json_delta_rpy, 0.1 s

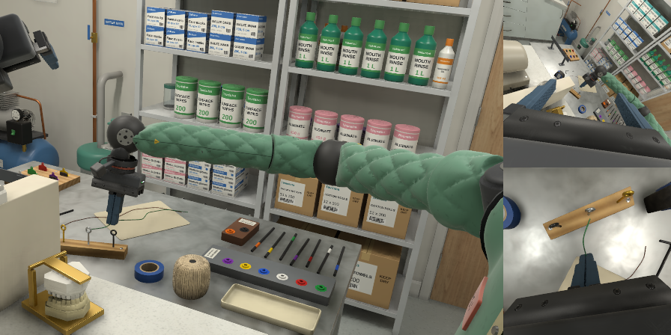R 888 -395 55, 5 16 -99, 98 19 8, 0. L 781 -9 452, 47 -79 -40, -70 -60 38, 110. Camera 263 477 577, 30 -90 -33, -93 -35 11

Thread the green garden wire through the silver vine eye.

{"right": {"position": {"x": -0.3, "y": 0.5, "z": 0.3}, "rotation": {"roll": -0.1, "pitch": 0.1, "yaw": 0.0}}, "left": {"position": {"x": 0.0, "y": -0.1, "z": 0.0}}}
